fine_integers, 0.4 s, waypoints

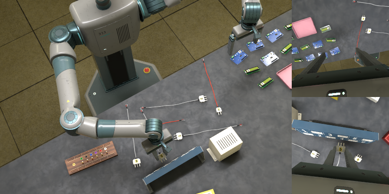R 710 -45 875, 14 1 -99, 8 -100 0, 35. L 452 521 1038, 0 0 -100, 0 -100 0, 128. Base. Camera 1231 -215 2573, -43 12 -89, 42 90 -8
71001,-4504,87482,-31249,-1290,-2185,3474,45237,52150,103781,31393,1,-46,12800,0,0,0

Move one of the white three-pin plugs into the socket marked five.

72083,-9214,87228,-31273,-1275,-2126,40,45197,52134,103819,31390,1,-30,12800,-6,0,-1
